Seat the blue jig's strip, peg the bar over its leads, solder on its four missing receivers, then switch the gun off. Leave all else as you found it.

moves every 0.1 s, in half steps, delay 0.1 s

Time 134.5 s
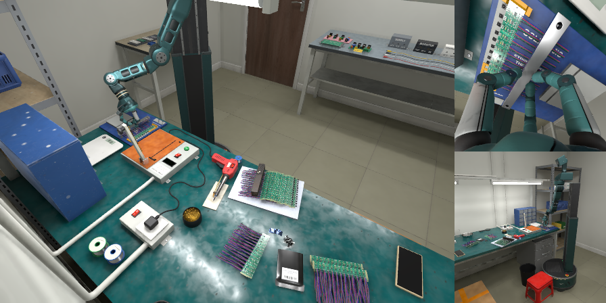C541 R371685524500600500419500559017t500475653i511506649m489506649e413605559

R499508501
R499508501
R500508500
R501508501
hold
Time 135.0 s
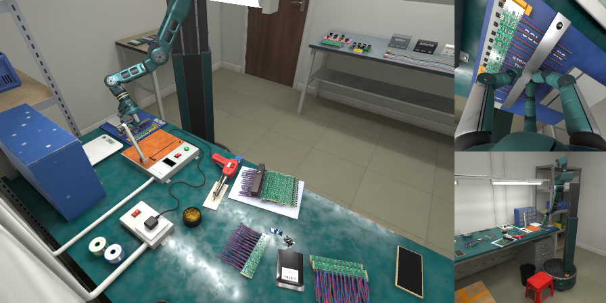C541 R371688524500600500419500559016t500475653i511506649m489506649e412604559

hold
R500502500t500513495i493496496m507496496
Rt500505499i498499499m502499499
Rt500499500i501500500m499500500
Rt500499500i501501500m499501500
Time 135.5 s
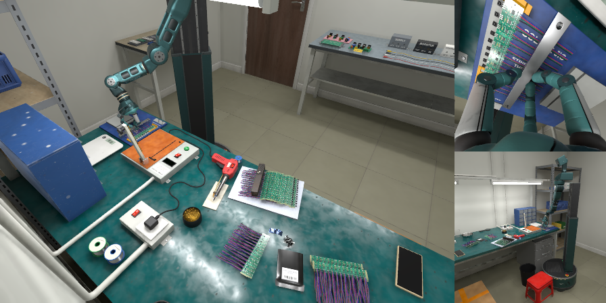C541 R371688524500600500419500559017t500475653i511506649m489506649e411604558

Rt500499499i502501500m498501500
Rt500498499i502501500m498501500
Rt500495499i508505501m492505501
Rt500492500i515509503m485509503
Rt500496500m486508503
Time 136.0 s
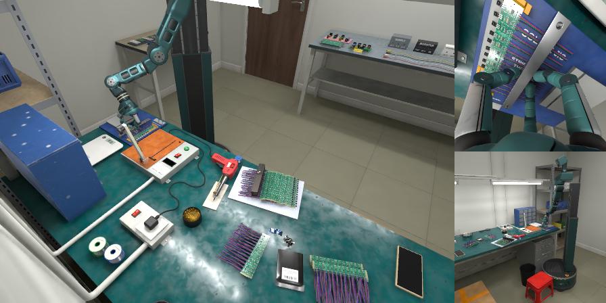C541 R371689524500600500419500559025t500470652i514508649m486508649e411604558

Rt500500501m492505502
Rt500502500i503502501m497502501
hold
R500498500
R500492500
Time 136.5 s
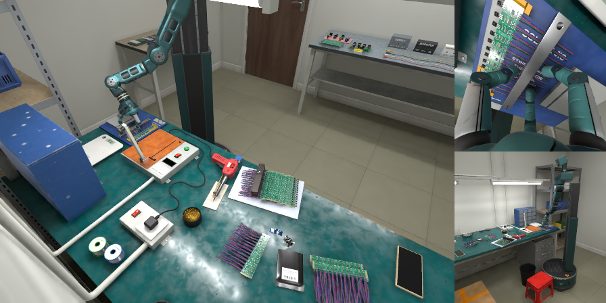C541 R371689524500600500419500559047t500468653i528516652m473516652e411604558

R501484501
R501470501
R501456501
R500452500
R500456500
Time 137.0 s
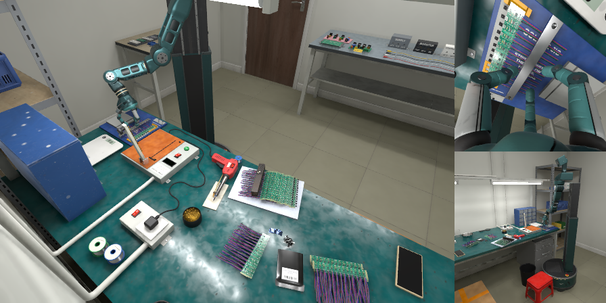C541 R371681524500600500419500559047t500468653i528516652m473516652e415606560

R500468500
R500482500
R500492500
hold
hold
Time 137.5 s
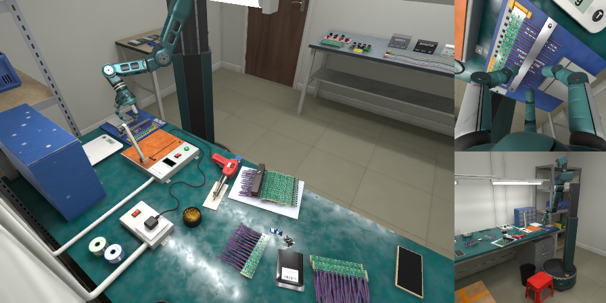C541 R371675524500600500419500559047t500468653i528516652m473516652e416607561

Ri501500500m499501500
Rt500492502i507504502m493504502
Rt500476505i521512505m479512505
Rt500459502i535520502m465520502
Rt500461498i537521498m463521498
Rt500474496i526515496m474515496
Rt500486496
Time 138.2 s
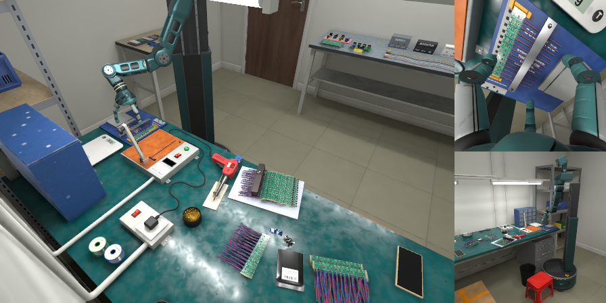C541 R371675524500600500419500559134t500424655i565538655m435538655e416607560

Rt500493498
hold
Rt500501500
R500496500t500502500
R500484500t500501500e501484501
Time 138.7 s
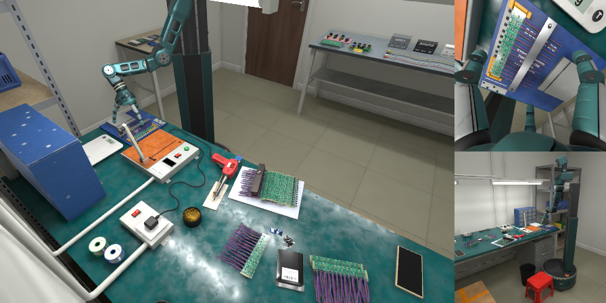C541 R371675524500600500419500559148t500415652i573542653m427542653e416607560

R500470500e500468500
R500466500e500462500
R500472500e500470500
Re500484500
hold
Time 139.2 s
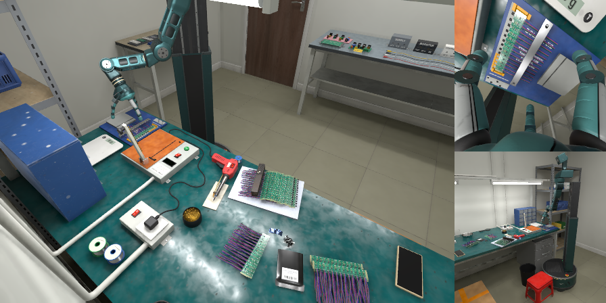C541 R371667524500600500419500559148t500416652i573542653m427542653e416600560

hold
hold
hold
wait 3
R507502504497496503500t500506500i495497499m505497499
R513504509498492506500t500512500i490494499m510494499
